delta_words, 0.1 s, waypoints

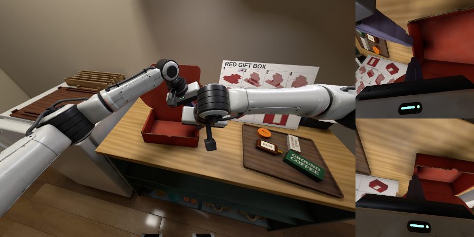R 87 363 339, 6 85 53, -99 -1 12, 0. L 91 369 407, 48 87 11, -87 47 12, 0. Base. Head 0 43. Camera 459, 0 68 73, 100 0 0

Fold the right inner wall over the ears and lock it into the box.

R right 2 down 6 away 2 tipnear 2 open 17 L left 5 down 35 ccw 1 tipleft 4 open 1 B500500500 E501500
